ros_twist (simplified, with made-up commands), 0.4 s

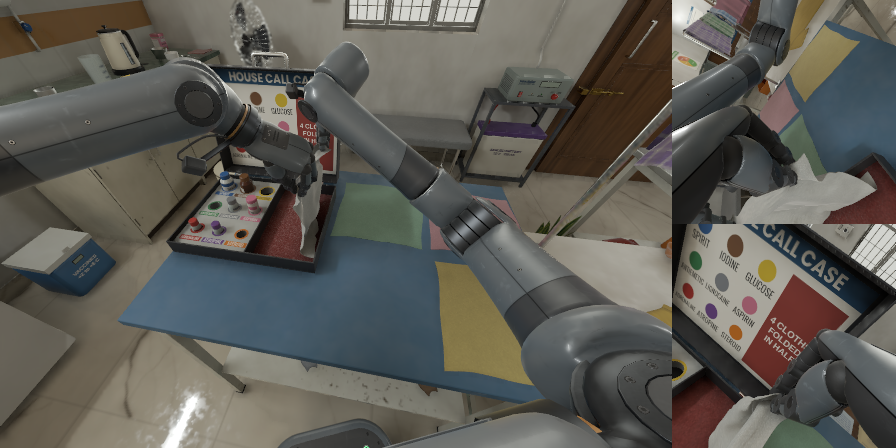R 718 -99 208, 5 13 -99, 99 -16 3, 0, tips 16 37 124, 24 48 124, 6 47 125, -14 43 56. L 524 -20 223, 31 -11 -94, 27 96 -2, 0, tips 17 -40 124, 24 -53 125, 6 -50 126, -14 -43 56. Base. Head -11 46. Camera 129 -16 521, 68 -14 -72, -20 -98 0

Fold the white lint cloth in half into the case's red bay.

right_twist: {linear: {x: 0.010, y: 0.027, z: -0.037}, angular: {x: 0.00, y: 0.00, z: 0.00}}
right_gripper: {position: 0.000}
right_thumb: {thumb_x: 0.000, thumb_y: 0.000, thumb_z: 0.000}
right_index: {index_x: 0.000, index_y: 0.000, index_z: 0.000}
right_middle: {middle_x: 0.000, middle_y: 0.000, middle_z: 0.000}
right_ring: {ring_x: 0.000, ring_y: 0.000, ring_z: 0.000}
left_twist: {linear: {x: 0.009, y: 0.027, z: -0.037}, angular: {x: 0.00, y: 0.00, z: 0.00}}
left_gripper: {position: 0.000}
left_thumb: {thumb_x: 0.000, thumb_y: 0.000, thumb_z: 0.000}
left_index: {index_x: 0.000, index_y: 0.000, index_z: 0.000}
left_middle: {middle_x: 0.000, middle_y: 0.000, middle_z: 0.000}
left_ring: {ring_x: 0.000, ring_y: 0.000, ring_z: 0.000}
cmd_vel: {linear: {x: 0.000, y: 0.000}, angular: {z: 0.000}}
head: {pan: 0.00, tilt: 0.00}
